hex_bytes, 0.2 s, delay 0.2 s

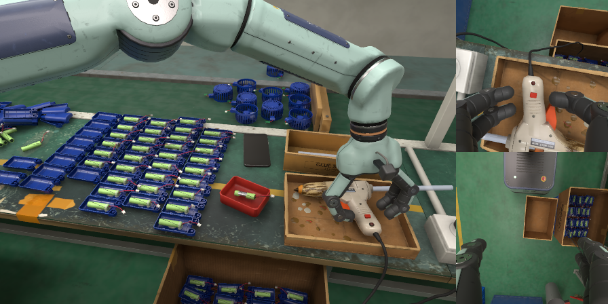R -26 271 -26, 0 100 0, 17 0 98, 152, tips 0 -92 177, 15 90 178, -15 90 178. L 279 480 414, 18 96 -21, -98 16 -11, 53, tips 0 38 162, 15 -37 164, -15 -37 164. Camera 528, -1 61 79, 100 1 0

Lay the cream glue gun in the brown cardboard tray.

80080080080080080000080080080080080080080080080080D80A6618008008008A68008008008008008008007C4817
